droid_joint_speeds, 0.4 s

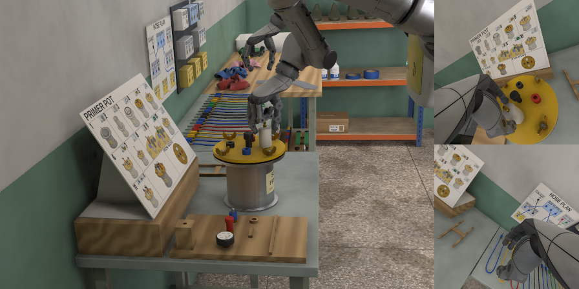R joints 71 95 -71 114 -105 52 -136, 563 -372 302, 0 0 -100, 100 1 0, 44, tips 14 20 134, 26 81 135, 7 81 136, -11 44 71. L joints 113 32 -118 134 64 -77 160, 511 42 222, -1 -2 -100, -85 -52 2, 25, tips 14 -22 134, 16 -79 135, 7 -47 80, -11 -44 71. Torso joints 810. Base. Camera 365 1463 687, 18 -92 -34, -98 -17 -6

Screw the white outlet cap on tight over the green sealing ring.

[0.00, 0.00, 0.00, 0.01, -0.01, 0.01, 0.01, 0.57, 0.000, 0.000, 0.000, 0.000, 0.000, 0.000, 0.000, 0.000, 0.000, 0.000, 0.000, 0.000, 0.01, -0.15, 0.14, -0.21, 0.58, -0.16, 0.39, 0.83, 0.004, -0.011, 0.000, 0.001, 0.014, 0.000, 0.000, 0.000, 0.000, 0.000, 0.000, 0.000, 0.002, 0.000, 0.000, 0.000]
